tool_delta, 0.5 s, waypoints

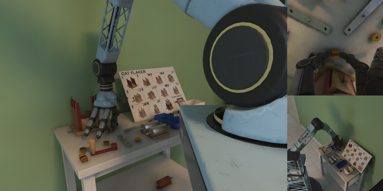R -173 327 825, 0 100 0, -40 0 -92, 29, tips 0 -27 175, 30 123 158, 0 25 178, -30 125 157. Base. Camera 1155, -1 22 98, 100 4 0

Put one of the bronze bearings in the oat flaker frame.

R500500505500500500499t500499500i500502498m500500499r500500500 B500500500
